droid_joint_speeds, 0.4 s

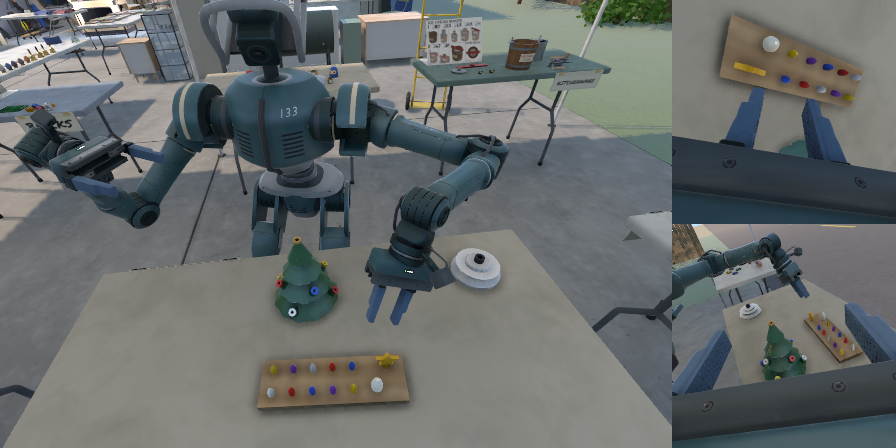R joints 39 29 8 116 -70 88 -25, 400 -155 370, 12 98 -14, 99 -12 3, 110. L joints 72 70 -65 106 -95 71 52, 509 313 161, 40 -24 -88, 22 -91 35, 38. Torso joints 314. Base. Camera 830 295 659, -74 -14 -66, -15 99 -4

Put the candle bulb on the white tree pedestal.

[0.00, 0.00, 0.00, 0.00, 0.00, 0.00, 0.00, 0.00, 0.03, -0.12, -0.03, -0.11, -0.06, 0.12, 0.11, 0.66, 0.000, 0.000, 0.000, 0.000]
